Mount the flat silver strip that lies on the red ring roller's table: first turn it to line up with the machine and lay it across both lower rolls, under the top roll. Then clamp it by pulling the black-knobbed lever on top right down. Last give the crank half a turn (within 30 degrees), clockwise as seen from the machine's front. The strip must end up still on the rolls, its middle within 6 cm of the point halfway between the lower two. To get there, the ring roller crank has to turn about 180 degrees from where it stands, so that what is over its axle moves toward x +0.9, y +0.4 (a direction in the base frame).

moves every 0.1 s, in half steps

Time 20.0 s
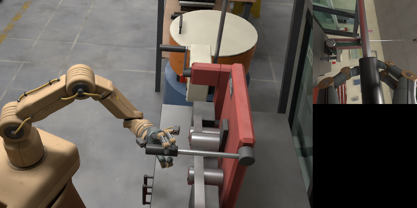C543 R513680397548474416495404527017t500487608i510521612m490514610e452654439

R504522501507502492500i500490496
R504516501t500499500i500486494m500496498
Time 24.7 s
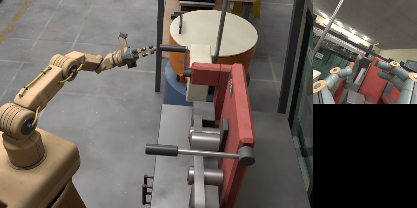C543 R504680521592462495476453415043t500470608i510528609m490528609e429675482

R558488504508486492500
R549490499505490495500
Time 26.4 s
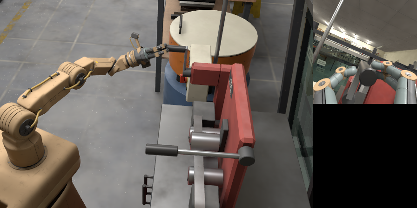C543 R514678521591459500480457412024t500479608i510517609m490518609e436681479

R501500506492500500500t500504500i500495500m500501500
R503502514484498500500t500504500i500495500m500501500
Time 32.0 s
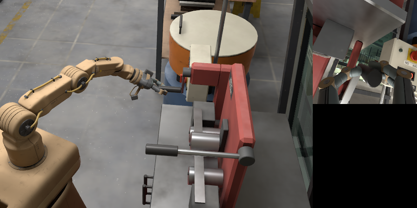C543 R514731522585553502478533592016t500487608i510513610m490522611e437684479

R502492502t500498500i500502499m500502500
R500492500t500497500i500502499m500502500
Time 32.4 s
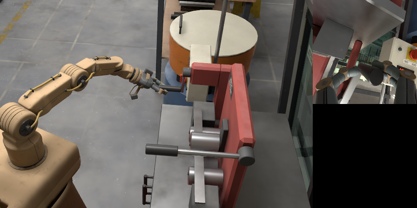C543 R513730522585553502477533592024t500484608i510518611m490526611e437682479

R464486502500502500500t500486501i500517496m500513502
R447484503498504502500t500490501i500513496m500507502
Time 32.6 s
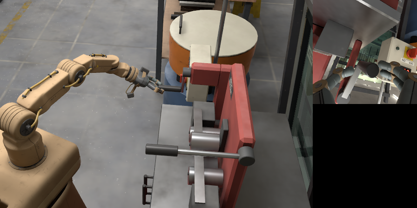C543 R508728522585552502478533592046t500473609i510530609m490535612e435678479

R431490505m500500499
R420494507i500499501m500495497
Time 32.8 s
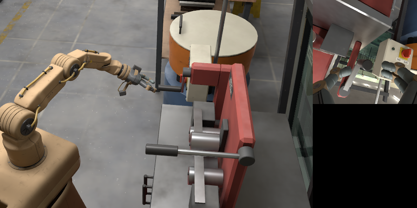C543 R500727523585553501478533592050t500470609i510534607m490535612e432673481

R418498508t500499500i500496502m500494497
R422500507500500500500t500500499
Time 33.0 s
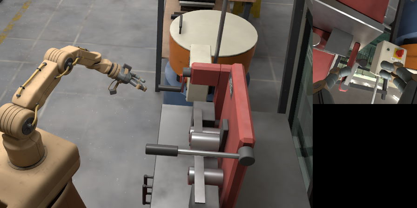C543 R493727524585553501478533592049t500469609i510533608m490532610e427669482

R431502505502498500500
R441502503
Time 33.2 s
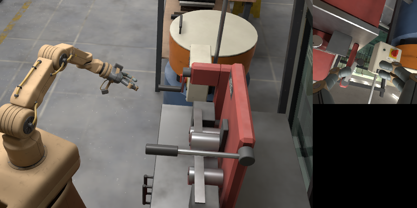C543 R485727525585552502478533592046t500470608i510530609m490530609e423666482

R451502501
R461502500500500500500
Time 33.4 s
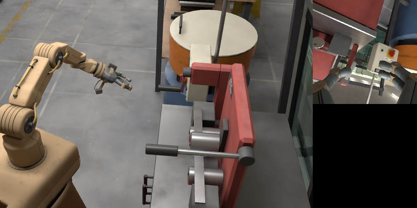C543 R478727525585552502478533592046t500470608i510530609m490530609e419665483

R480502500
hold
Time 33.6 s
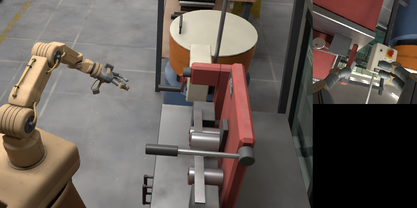C543 R476727525585552502478533592046t500470608i510530609m490530609e418664483

hold
hold
hold
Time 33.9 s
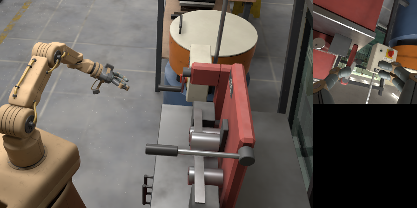C543 R476727525585552502478533592046t500470608i510530609m490530609e418664483

R502500498
R503500495
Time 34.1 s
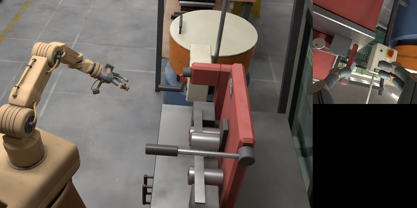C543 R476727525585552502478533592046t500470608i510530609m490530609e418664483

hold
hold
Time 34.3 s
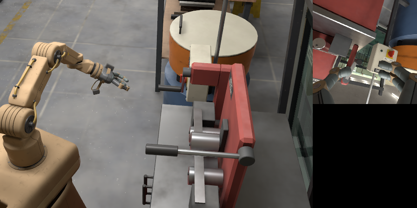C543 R476727525585552502478533592046t500470608i510530609m490530609e418664483

hold
hold
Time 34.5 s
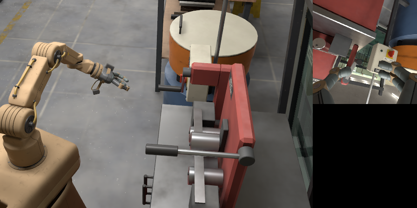C543 R476727525585552502478533592046t500470608i510530609m490530609e418664483

hold
hold
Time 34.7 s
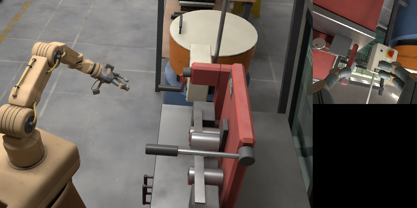C543 R476727525585552502478533592046t500470608i510530609m490530609e418664483

hold
hold
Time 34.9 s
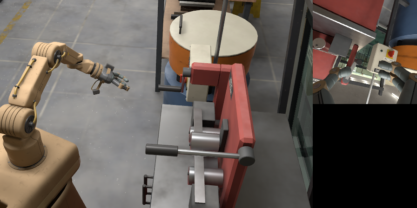C543 R476727525585552502478533592046t500470608i510530609m490530609e418664483

done
